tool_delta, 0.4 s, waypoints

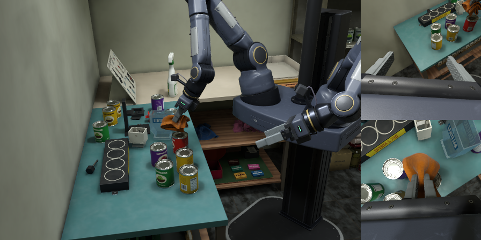R -40 595 1226, -46 87 18, 37 0 93, 12. L 219 482 841, -83 51 24, 41 24 88, 110. Base. Camera 766, -2 44 90, 100 4 0

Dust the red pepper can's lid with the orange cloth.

R496526497499501501494 L500500500500500500500 B500500500
